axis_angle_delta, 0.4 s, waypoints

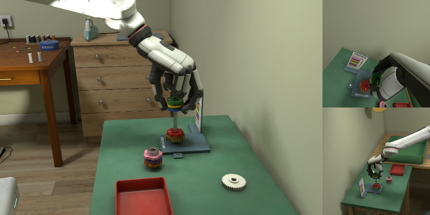R 634 102 128, 3 -1 -100, 89 -46 3, 39, tips 21 35 176, 34 96 178, 9 95 178, -14 60 80, -31 59 72. Base. Camera 393 -658 454, 24 89 -39, 97 -26 -1

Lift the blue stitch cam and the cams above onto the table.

position: -0.8 -0.8 3.0; rotation: -0.24 0.88 0.42 0.2; gripper: 2.4; thumb: 0.1 1.2 -0.2; index: -0.1 -0.5 -0.1; middle: 0.0 -0.7 -0.2; ring: 0.0 0.1 0.0; little: 0.1 0.0 0.0
base: 0.0 0.0 0.0
